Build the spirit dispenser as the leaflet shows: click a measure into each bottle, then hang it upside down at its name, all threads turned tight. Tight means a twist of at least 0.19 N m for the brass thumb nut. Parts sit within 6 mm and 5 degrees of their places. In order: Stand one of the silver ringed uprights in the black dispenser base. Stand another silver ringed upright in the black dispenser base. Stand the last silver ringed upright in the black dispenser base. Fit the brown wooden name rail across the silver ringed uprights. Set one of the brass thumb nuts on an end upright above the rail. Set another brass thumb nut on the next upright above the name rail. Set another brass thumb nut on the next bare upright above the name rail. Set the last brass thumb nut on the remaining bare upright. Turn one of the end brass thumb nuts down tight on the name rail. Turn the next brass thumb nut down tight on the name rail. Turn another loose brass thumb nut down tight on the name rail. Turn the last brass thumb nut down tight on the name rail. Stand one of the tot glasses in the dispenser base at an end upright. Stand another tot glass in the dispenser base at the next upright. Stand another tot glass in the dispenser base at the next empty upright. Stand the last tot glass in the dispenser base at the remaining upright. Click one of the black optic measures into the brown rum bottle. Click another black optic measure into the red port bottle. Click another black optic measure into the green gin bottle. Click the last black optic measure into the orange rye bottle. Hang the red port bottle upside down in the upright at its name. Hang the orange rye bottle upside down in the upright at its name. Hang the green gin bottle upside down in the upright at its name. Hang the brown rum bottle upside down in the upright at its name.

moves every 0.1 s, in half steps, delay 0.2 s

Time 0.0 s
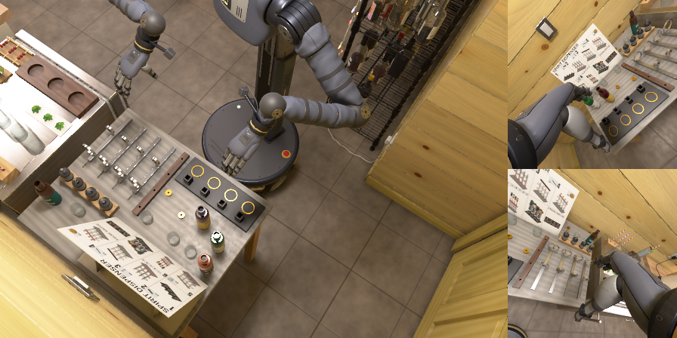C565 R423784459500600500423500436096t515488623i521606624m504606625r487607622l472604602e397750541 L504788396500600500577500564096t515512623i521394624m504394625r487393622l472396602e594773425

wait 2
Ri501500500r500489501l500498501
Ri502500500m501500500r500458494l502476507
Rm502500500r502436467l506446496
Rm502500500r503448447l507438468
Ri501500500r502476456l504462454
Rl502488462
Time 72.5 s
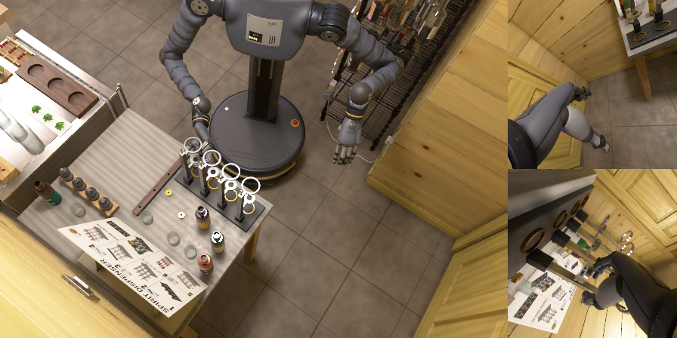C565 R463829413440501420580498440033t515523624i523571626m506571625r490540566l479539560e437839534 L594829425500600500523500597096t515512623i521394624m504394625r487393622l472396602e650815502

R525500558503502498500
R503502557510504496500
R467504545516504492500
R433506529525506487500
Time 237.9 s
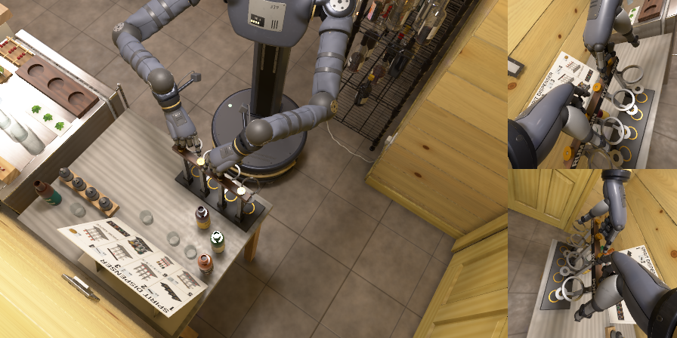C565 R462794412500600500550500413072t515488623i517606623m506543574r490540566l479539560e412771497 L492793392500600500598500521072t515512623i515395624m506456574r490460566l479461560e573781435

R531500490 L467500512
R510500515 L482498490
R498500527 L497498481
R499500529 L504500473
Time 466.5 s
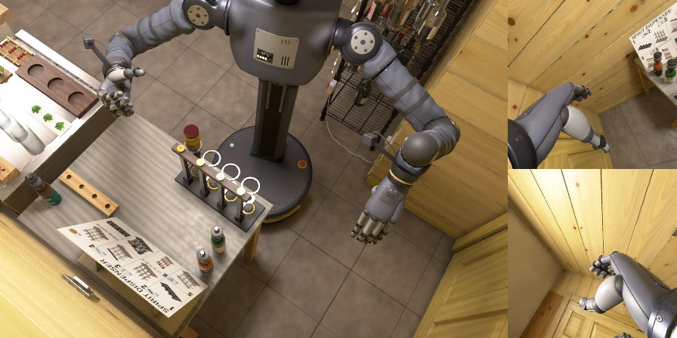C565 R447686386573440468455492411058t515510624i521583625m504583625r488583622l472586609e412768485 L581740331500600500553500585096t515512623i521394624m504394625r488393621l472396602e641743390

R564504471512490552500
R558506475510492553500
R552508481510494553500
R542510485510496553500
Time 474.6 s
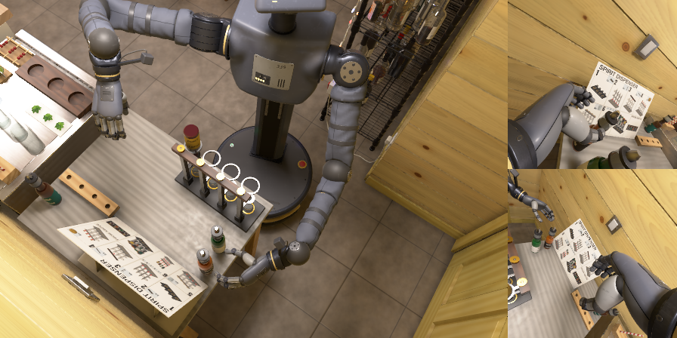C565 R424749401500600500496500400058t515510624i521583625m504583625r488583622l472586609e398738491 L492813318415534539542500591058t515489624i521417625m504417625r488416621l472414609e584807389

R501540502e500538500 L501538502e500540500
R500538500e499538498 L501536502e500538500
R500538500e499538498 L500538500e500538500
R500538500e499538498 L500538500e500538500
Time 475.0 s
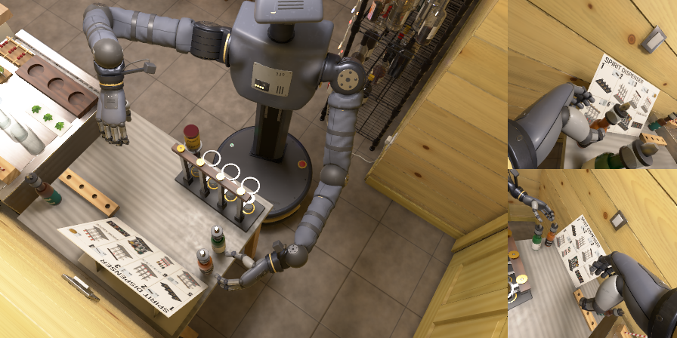C565 R424758401500600500496500400058t515510624i521583625m504583625r488583622l472586609e398747491 L492822318415534539542500591058t515489624i521417625m504417625r488416621l472414609e584816390

R500536500e499536498 L500538500e500538500
R500536500e501534497 L500536500e500538500
R501538502e500538500 L500538500e500540500
R501538502e499540498 L500538500e502540499
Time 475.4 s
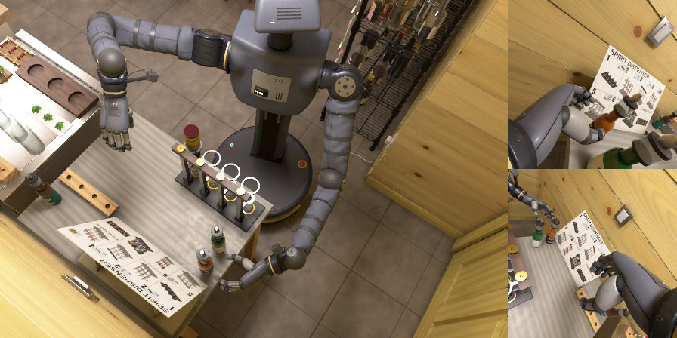C565 R424767401500600500496500400058t515510624i521583625m504583625r488583622l472586609e398755491 L492830318415534539542500591058t515489624i521417625m504417625r488416621l472414609e584824390

R500540500e501540497 L500540500e502540499
R500536500e501538497 L500536500e502540499
R500528500e501534494 L502528499e502538499
R502518499e500522496 L502518499e502526499
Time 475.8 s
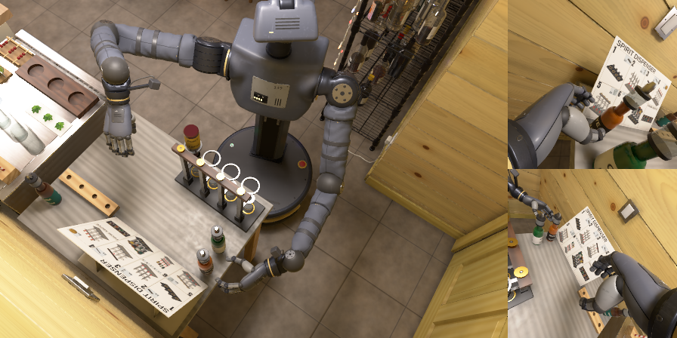C565 R424775401500600500496500400058t515510624i521583625m504583625r488583622l472586609e398764491 L492839318415534539542500591058t515489624i521417625m504417625r488416621l472414609e584833389

R502508499e501510497 Le502512499
R501502502 L501502502
hold
hold
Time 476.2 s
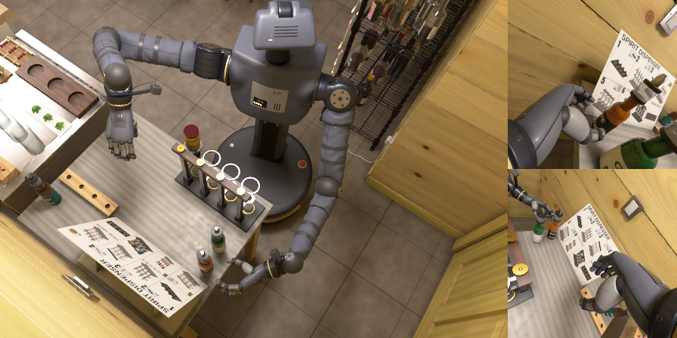C565 R424780401500600500496500400058t515510624i521583625m504583625r488583622l472586609e398769490 L492843318415534539542500591058t515489624i521417625m504417625r488416621l472414609e584839389

hold
L490506504
L478512510
L462518519
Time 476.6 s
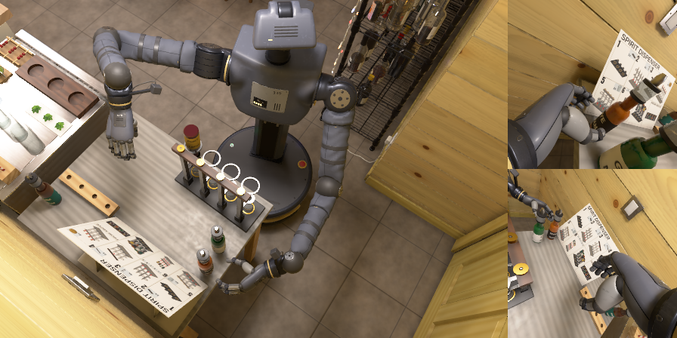C565 R424780401500600500496500400058t515510624i521583625m504583625r488583622l472586609e398770490 L492843318415534539542500591058t515489624i521417625m504417625r488416621l472414609e584839389

L451522524
L450522522
L458518520
L471512514
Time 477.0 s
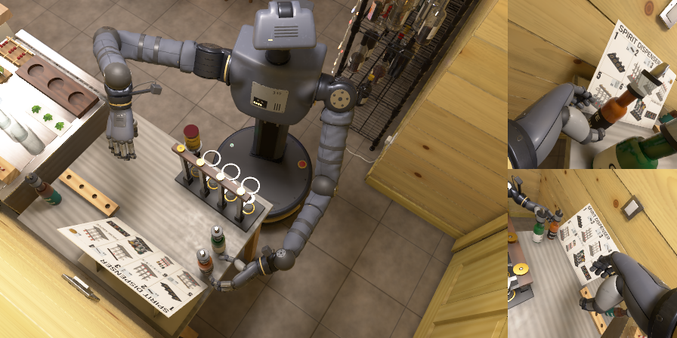C565 R424780401500600500496500400058t515510624i521583625m504583625r488583622l472586609e398770490 L485847322415534539542500591058t515489624i521417625m504417625r488416621l472414609e580841391

L484508508
hold
hold
hold
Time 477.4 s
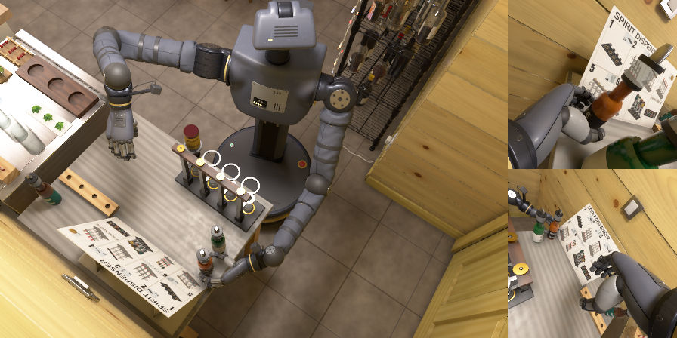C565 R424780401500600500496500400058t515510624i521583625m504583625r488583622l472586609e398770490 L478850325415534539542500591058t515489624i521417625m504417625r488416621l472414609e576841392

L500500500
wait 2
Lt500495500i500505500m500505500r500505500l500506500
hold
Lt500495500i500505500m500505500r500505500l500506500
Lt500496500i500505500m500505500r500505500l500506500
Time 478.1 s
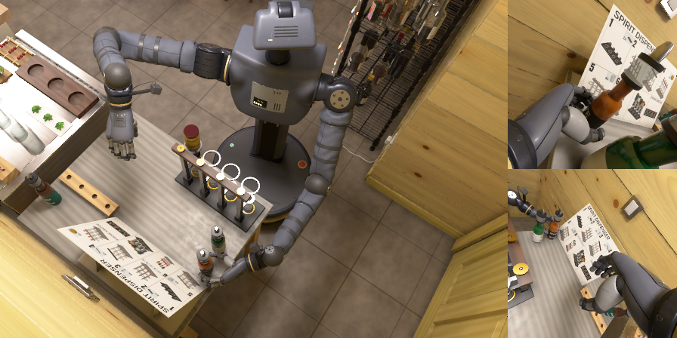C565 R424780401500600500496500400058t515510624i521583625m504583625r488583622l472586609e398770490 L477850325415534539542500591057t515489624i521418625m504417625r488417621l472415609e575841393

Lt500496500i500505500m500505500r500505500l500506500
Lt500496500m500505500r500505500l500506500
R500500500 Lt500494500m500501500r500504500l500502500
Lt501479496i500509499m500504499
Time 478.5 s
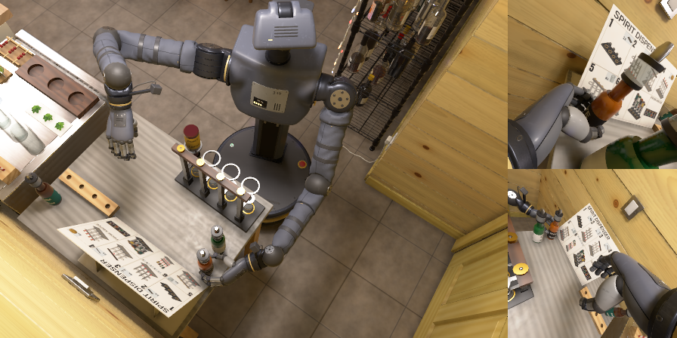C565 R424780401500600500496500400058t515510624i521583625m504583625r488583622l472586609e398770490 L477850325415534539542500591046t515484624i521424625m504424625r488424621l472424609e575841393

Lt503466490i500516496m500507497
Lt503464488i500518496m500509497r500505499
Lt503463488i500521495m500513497l500501500
Lt503465489r500506499l500503500
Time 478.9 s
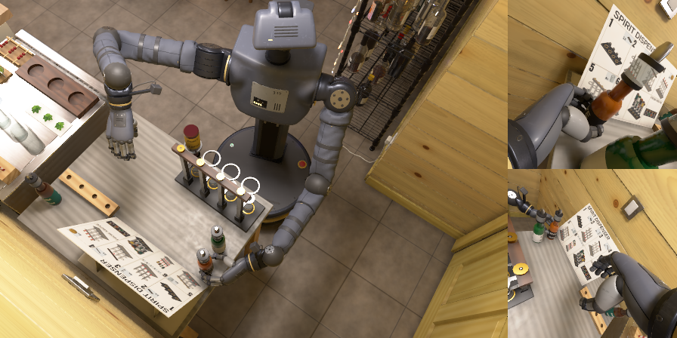C565 R424780401500600500496500400058t515510624i521583625m504583625r488583622l472586609e398770490 L477850325415534539542500591042t515481624i521424625m504424625r488426622l472426609e575841393

Lt503465488i499522495
Lt503464488
hold
hold
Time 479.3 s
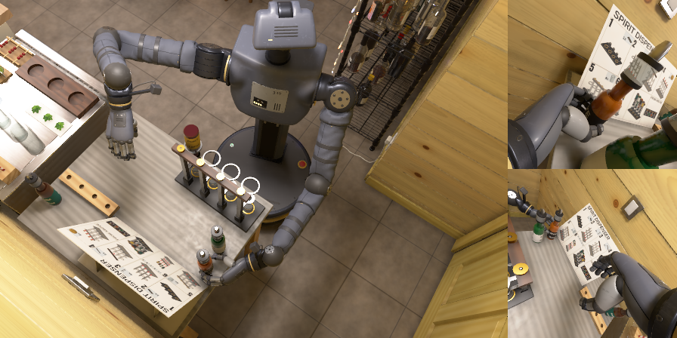C565 R424780401500600500496500400058t515510624i521583625m504583625r488583622l472586609e398770490 L477850325415534539542500591042t516481624i521425625m504424626r487427622l472429609e575841393

L500490500
L500478500498500501500
L500452496488500503500
L499428491477498505500
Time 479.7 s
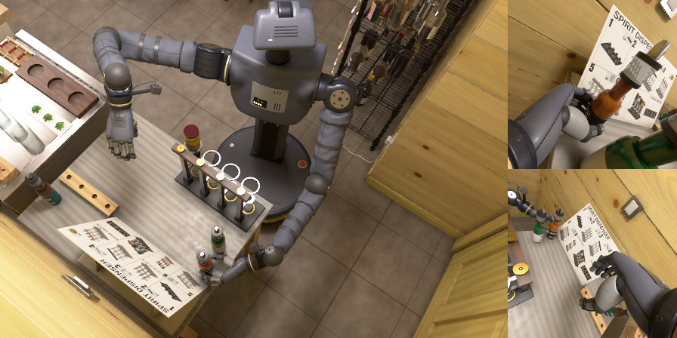C565 R424780401500600500496500400058t515510624i521583625m504583625r488583622l472586609e398770490 L477850325415535539542500591041t516481624i520425625m503425626r487428622l472429609e576841392

L500406488465496505500e524478475
L500398488453494504500e541468464
L497396492444494502500e533472470
L496400500442494502500e516480480
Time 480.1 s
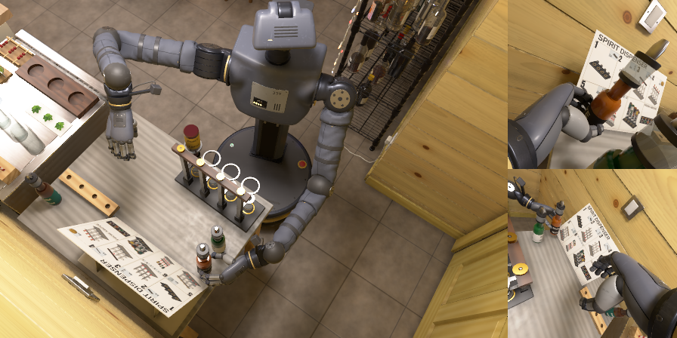C565 R424780401500600500496500400058t515510624i521583625m504583625r488583622l472586609e398769490 L477836323413538532540516590041t516481624i520425625m503425626r487428622l472429609e578839390

L496402509441496500500t502464488r501505499
L498406515440496498500
L500410522438498496500e502490492
L500414526440500495500e501488490
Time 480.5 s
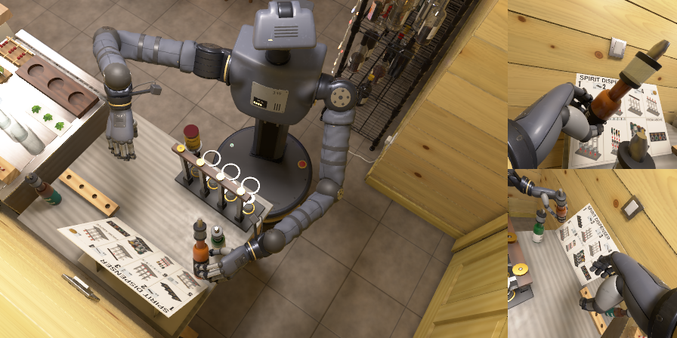C565 R424780401500600500496500400058t515510624i521583625m504583625r488583622l472586609e398769491 L476814321412547509536554576041t515481624i520425625m503425626r487428622l472429609e583834384

L500418531442500494500
L499422536441502493500
L501424542438504492500
L503426546439504494500
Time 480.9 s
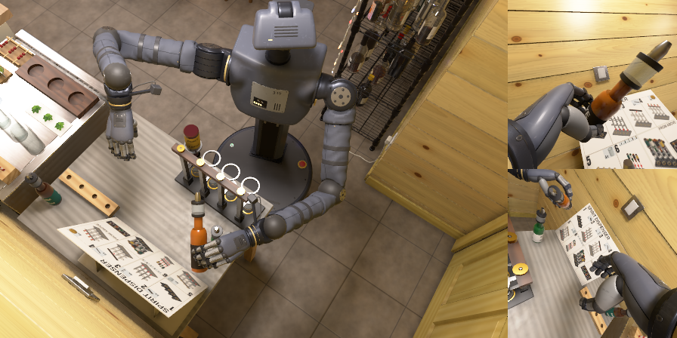C565 R424780401500600500496500400058t515510624i521583625m504583625r488583622l472586609e398769491 L476795326414549485539581544041t515481625i520425625m503425626r488428621l472429609e584831382

L502430548441506493500
L502434551441506493500
L504436554442506494500
L503440557442506494500
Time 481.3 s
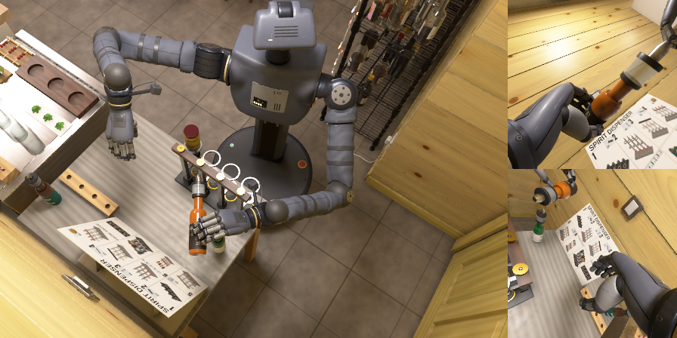C565 R424780401500600500496500400058t515510624i521583625m504583625r488583622l472586609e398769491 L476779335416542465545589501041t515482625i520426625m503425626r488428621l472429609e589823376

L503442557440506495500
L503448557438506496500
L505450556440504498500t501463487i500520495m501511496
L504454554441502500500
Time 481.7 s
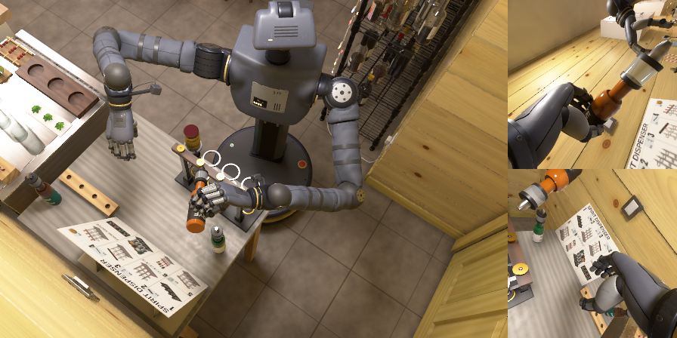C565 R424780401500600500496500400058t515510624i521583625m504583625r488583622l472586609e398769491 L477765347416527452548578460041t516482625i520425625m504425626r488429621l472429609e595812371

L503458553441498500500
L502460551439494501500
L502462548440492503500
L502464544443488503500
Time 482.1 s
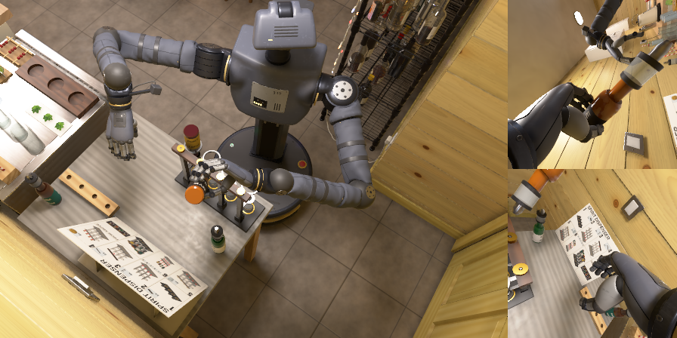C565 R424780401500600500496500400058t515510624i521583625m504583625r488583622l472586609e398769491 L477754358416503446548551429041t516482624i521425625m504425625r488429621l472429609e599801368

L501466535444484502500e476510499
L500468526451480501500e473508498
L501474516465484501500e480500498
L500480512477488501500e485498498
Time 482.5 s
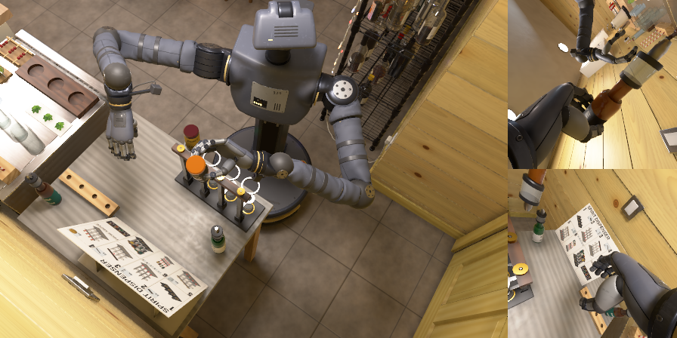C565 R424780401500600500496500400058t515510624i521583625m504583625r488583622l472586609e398769491 L478745368422476442555516418041t516481624i521425625m504425625r488429621l472429609e596800368

hold
L501496502497498499500
hold
hold
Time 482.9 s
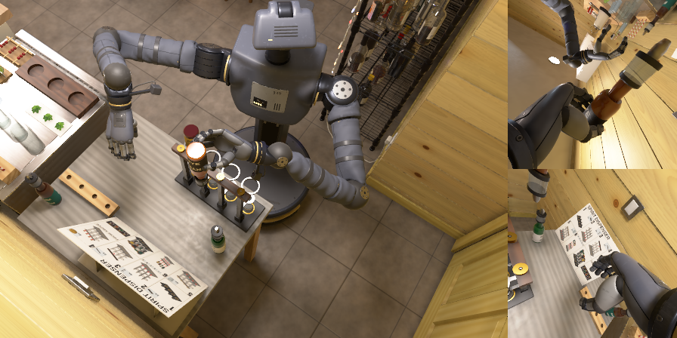C565 R424780401500600500496500400058t515510624i521583625m504583625r488583622l472586609e398770491 L478741370428465441563500422041t516481624i521425625m504425625r488428621l472429609e593800367

hold
hold
L501498502
hold
L499498503
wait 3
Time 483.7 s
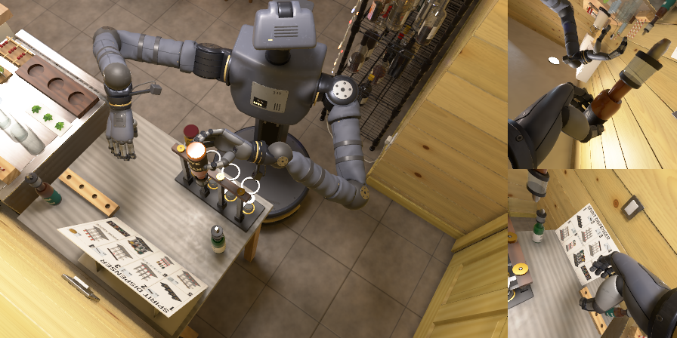C565 R424780401500600500496500400058t515510624i521583625m504583625r488583622l472586609e398769491 L478741370428465441563500423041t516481624i521425625m504425625r488428621l472429609e593800367

B496500501
B485500505
B470500510
B456499514
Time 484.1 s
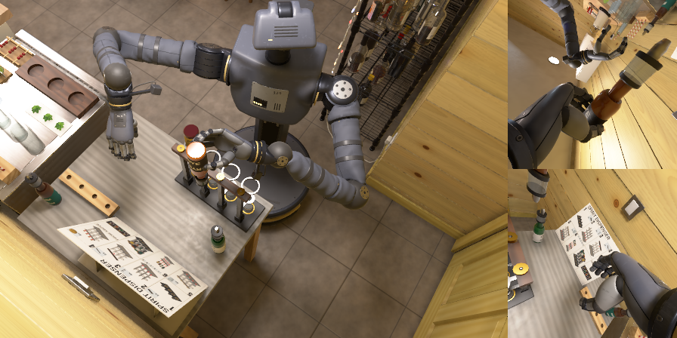C565 R425780401500600500496500400058t515510624i521583625m504583625r488583622l472586609e398769491 L478741371428465440563500423041t516481624i521425625m504425625r488428621l472429609e593800368

B448499517
B446499517
B449499516
B457500514
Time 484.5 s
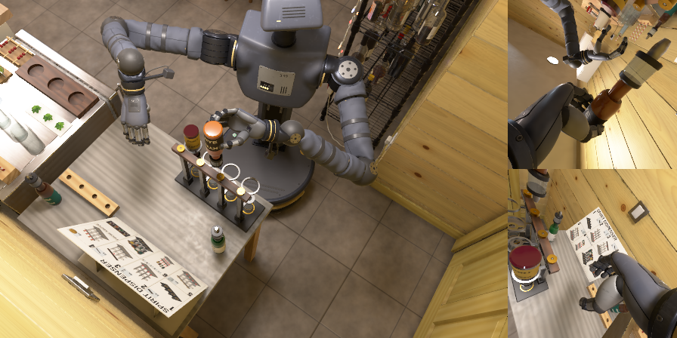C565 R435780416500600500501500400058t515510624i521583625m504583625r488583622l472586609e403769502 L490741388431465437567500426041t516481624i521425625m504425625r488428621l472429609e603800387

B469500510
B485500506
hold
hold
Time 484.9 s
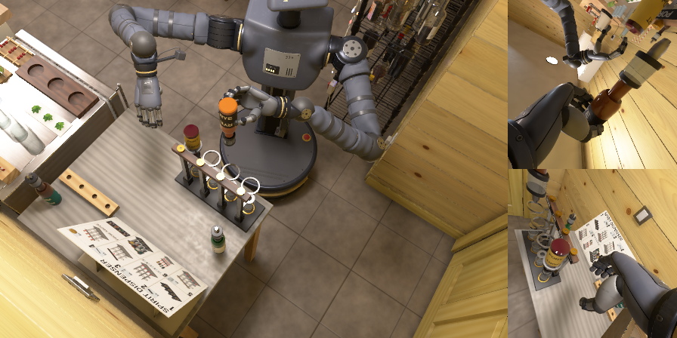C565 R442779429500600499504499400058t515510624i521583625m504583625r488583622l472586609e407770515 L498740404433465435570500428041t516481624i521425625m504425625r488428621l472429609e612800408

hold
Lt499463488
hold
hold
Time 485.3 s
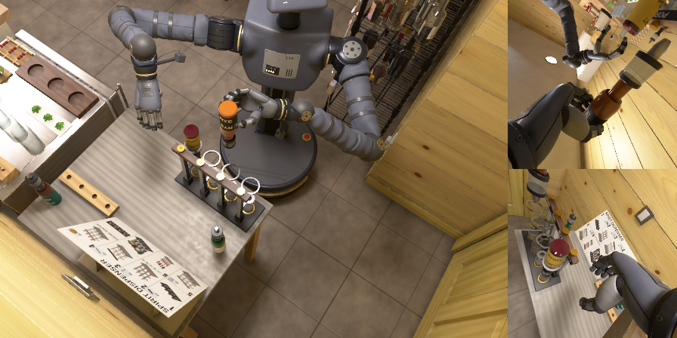C565 R441780427500600500505500400058t515510624i521583625m504583625r488583622l472586609e407770515 L497741401433465434570500429041t516481624i521425625m504425625r488428621l472429609e612800409

L501500497
hold
hold
L493508504
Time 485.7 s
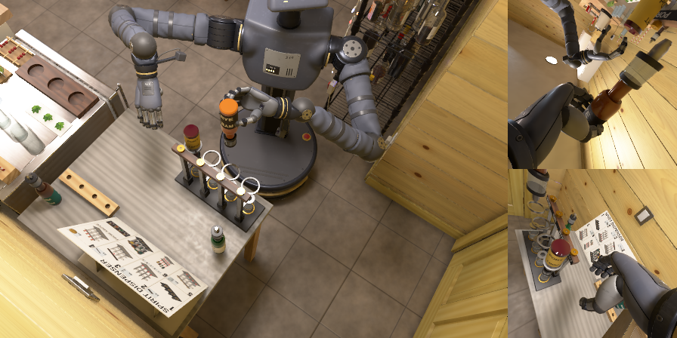C565 R442780428500600500505500400058t515510624i521583625m504583625r488583622l472586609e407769515 L498741402433465434570500429041t515481624i521425625m504425625r488428621l472429609e612800410

L483524506498500501500
L468546506
L458564508498500501500
L453570511497500502500
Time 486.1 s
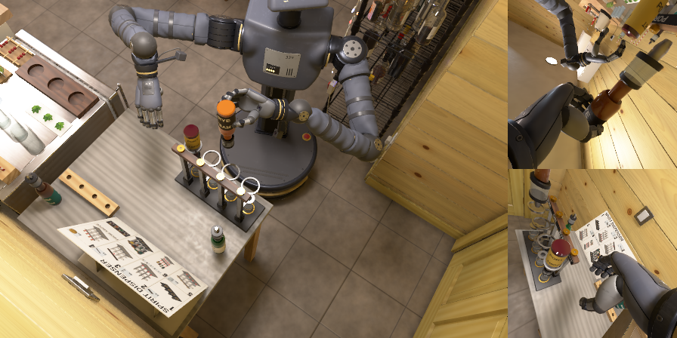C565 R442780428500600500505500400058t515510624i521583625m504583625r488583622l472586609e407769515 L495745403433464435570500429041t515481624i521425625m504425625r488428621l472429609e611802410

L454568513497500502500
L465550508
L480532506498502501500
L492514503
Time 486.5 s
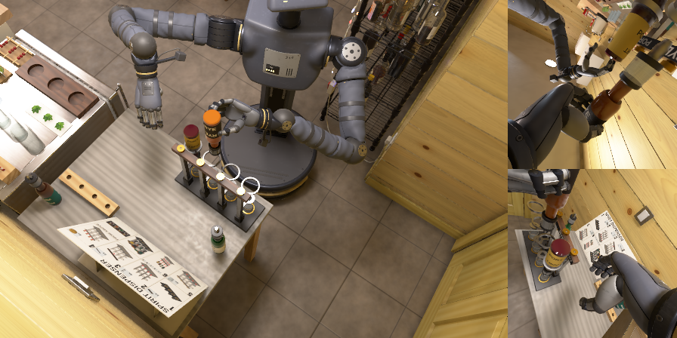C565 R442780428500600500505500400058t515510624i521583625m504583625r488583622l472586609e407769515 L485760405434463435570500429041t515481624i521425625m504425625r488428621l472429609e602816414

hold
hold
hold
Lt501463488
hold
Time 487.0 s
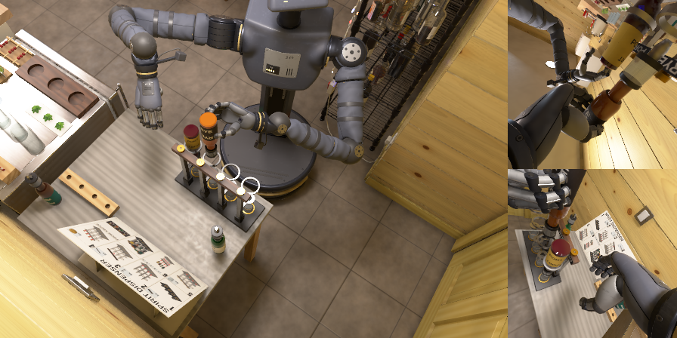C565 R442780428500600500505500400058t515510624i521583625m504583625r488583622l472586609e407769515 L483763405433462436569499428041t515481624i521425625m504425625r488428621l472429609e601819416

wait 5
L500502500
L501512502
L501534502500498500500
L501554502
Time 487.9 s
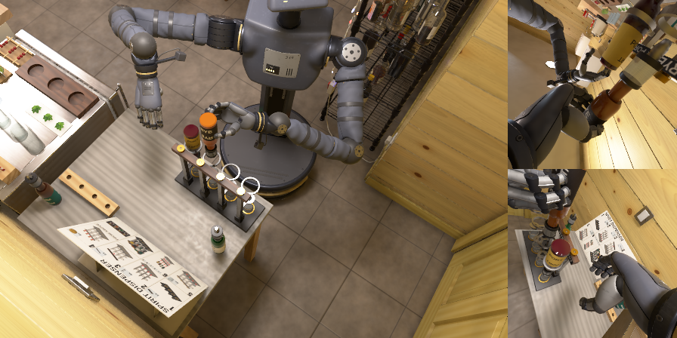C565 R442780428500600500505500400058t515510624i521583625m504583625r488583622l472586609e407769515 L483764405433462436569499428041t515481624i521425625m504425625r488428621l472429609e601819416

L500572500
L500582500
L500580500
L500568500
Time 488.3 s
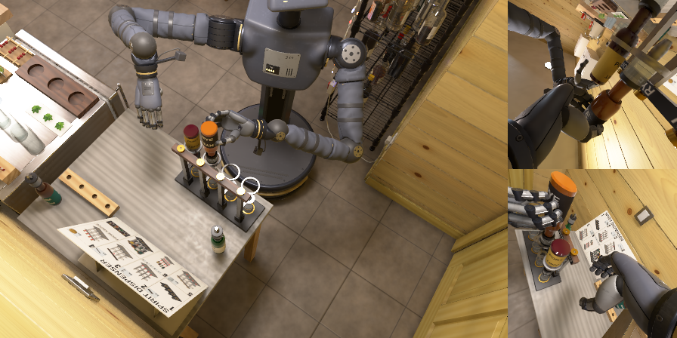C565 R442780428500600500505500400058t515510624i521583625m504583625r488583622l472586609e407769515 L483778405434462435570499429041t515481624i521425625m504425625r488428621l472429609e603826420

L500548500
L500526500
L501510502
hold
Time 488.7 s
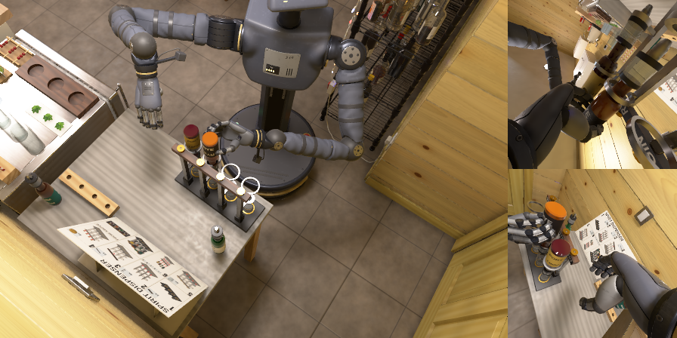C565 R442780428500600500505500400058t515510624i521583625m504583625r488583622l472586609e407769515 L483791405434462435570500429041t515481624i521425625m504425625r488428621l472429609e607833426

hold
L500496500
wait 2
L500500500
L500502500498502501500
L500510500
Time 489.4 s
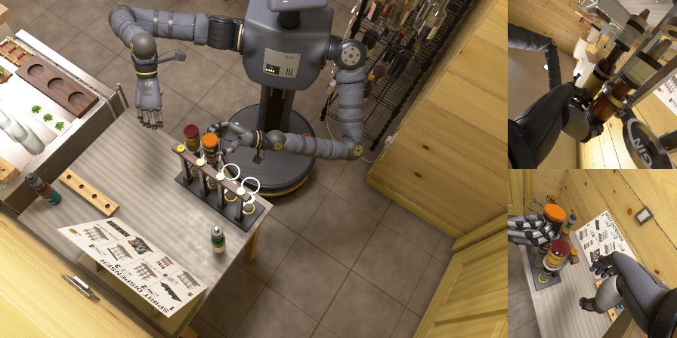C565 R442780428500600500505500400058t515510624i521583625m504583625r488583622l472586609e407769515 L483792405434462435570499429041t515481624i521425625m504425625r488428621l472429609e607834426

L502516499
L500522500
L500524500
L501522502
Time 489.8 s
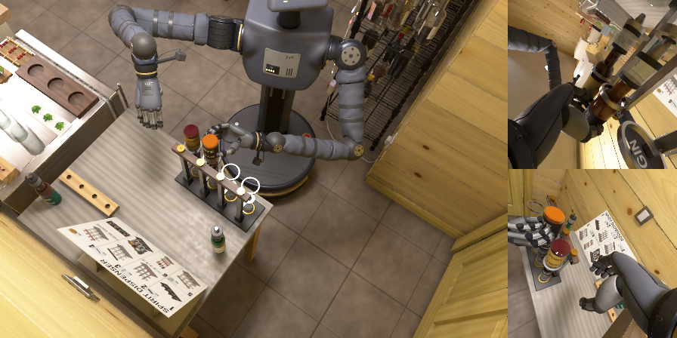C565 R442780428500600500505500400058t515510624i521583625m504583625r488583622l472586609e407769515 L483794405433461436569499428041t515481624i521425625m504425625r488428621l472429609e608834426

L501516502
hold
L500500500
hold
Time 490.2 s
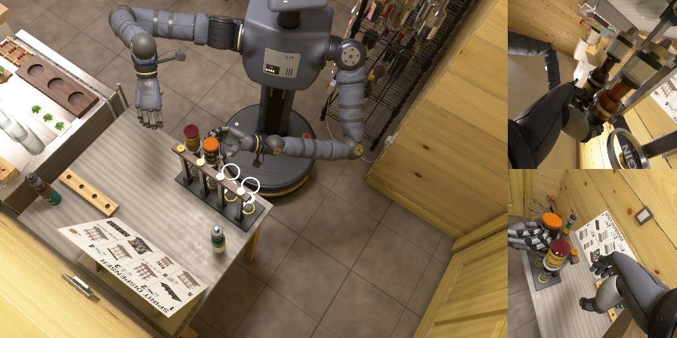C565 R442780428500600500505500400058t515510624i521583625m504583625r488583622l472586609e407769515 L483799405433461436569499428041t515481624i521425625m504425625r488428621l472429609e609836428

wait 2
Lt500481496i499511498m500506499r500502500
Lt501500500i500501500m500501500r500501500
Lt500501500i500498500m500498500r500498500l500498500
Lt499502500i500497500m500497500r500497500l500497500
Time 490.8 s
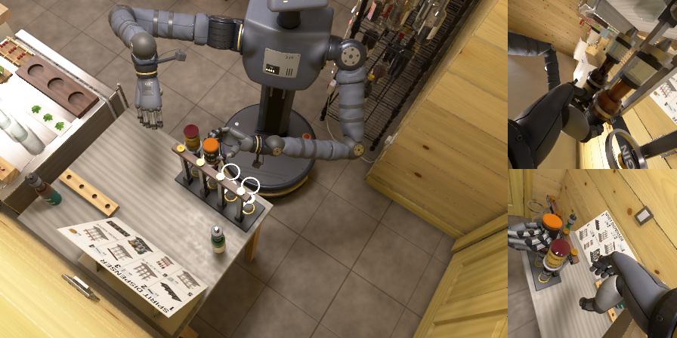C565 R442780428500600500505500400058t515510624i521583625m504583625r488583622l472586609e407769515 L483800405433461436569499428042t516482624i521425625m504425626r488428622l472429609e609836428

Lt499502500i500496500m500496500r500495500l500495500
Lt499508500i500493500m500492500r500491500l500488500
Li500493500m500492500r500491500l501491500
Lt500505500i500497500m500496500l500491500
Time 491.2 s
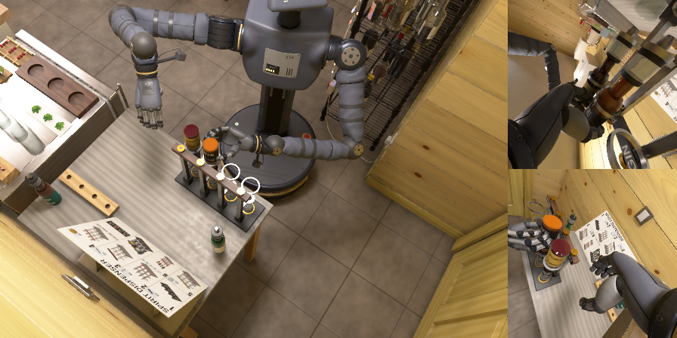C565 R442780428500600500505500400058t515510624i521583625m504583625r488583622l472586609e407769515 L483799405434461436569499428049t516485625i521421626m504421626r488424622l472425609e609836428

L500502500t500501500m500501500l500496500
Lt500499500m500502500
hold
hold
hold
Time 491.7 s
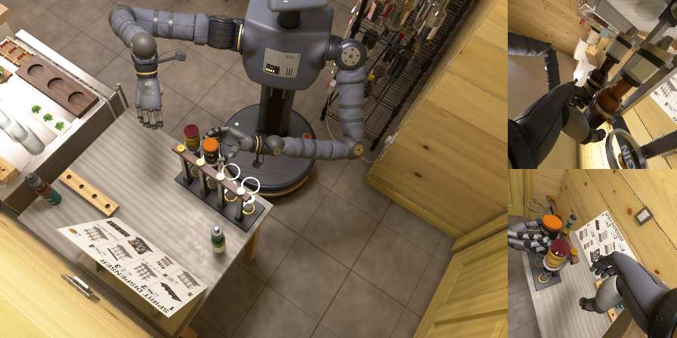C565 R442780428500600500505500400058t515510624i521583625m504583625r488583622l472586609e407769515 L483799405433461436569499428059t515490625i521417626m504417626r488417622l472414609e609836428

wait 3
L510500508
L521500518
L537500531
L550502542503500501500
L564510537508500505500
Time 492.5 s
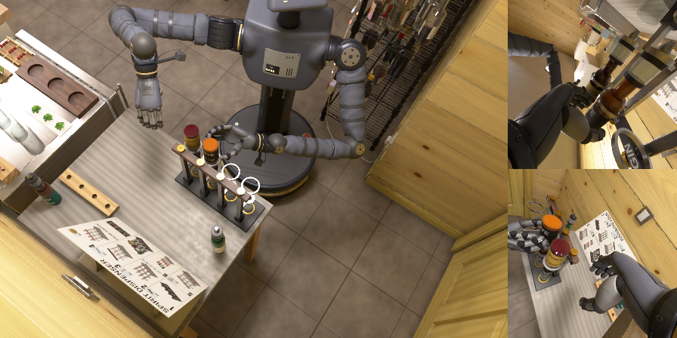C565 R442780428500600500505500400058t515510624i521583625m504583625r488583622l472586609e407769515 L486800408433461436569499428059t515490625i521417626m504417626r488417622l472414609e611837429

L574518524514500508500
L583530500521500510500
L586542479527500513500
L582550462532498517500e576492544
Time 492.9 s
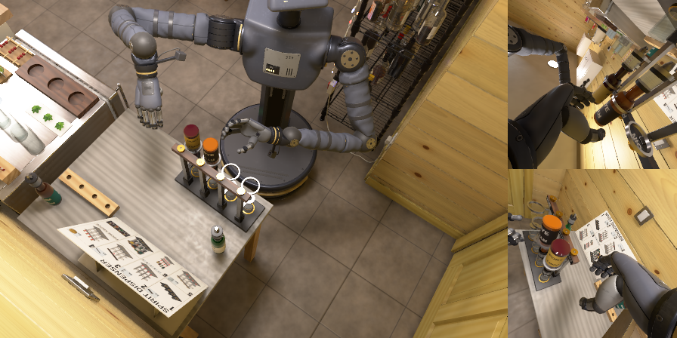C565 R442780428500600500505500400058t515510624i521583625m504583625r488583622l472586609e407770515 L501803415435464433569508428059t515490625i521417626m504417626r488416622l472414609e623842439

L576554452535498518500e561488537
L568558443539498520500e546486528
L561560440542500525500
L555562434544504531500
